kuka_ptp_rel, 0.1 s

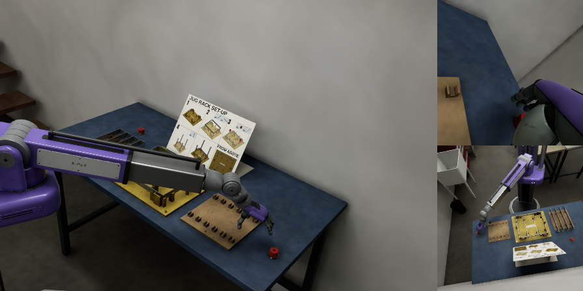R joints 26 80 225 -2 -43 3, 779 -349 65, 0 0 -100, 88 -48 0, 93, tips 16 -9 122, 21 103 119, 4 103 123, -13 104 120, -29 99 99. Torso joints 698. Base. Camera -5 -1280 1105, 46 73 -50, 87 -49 9

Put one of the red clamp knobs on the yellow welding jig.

PTP_REL {A1 0.77, A2 -0.01, A3 11.1, A4 0.68, A5 0.02, A6 -1.11}
GRIP(78.6)
SET_thumb({thumb_x -0.1, thumb_y 3.6, thumb_z 0.1})
SET_index({index_x 0.0, index_y -3.5, index_z 1.2})
SET_ring({ring_x 0.0, ring_y -3.2, ring_z 0.7})
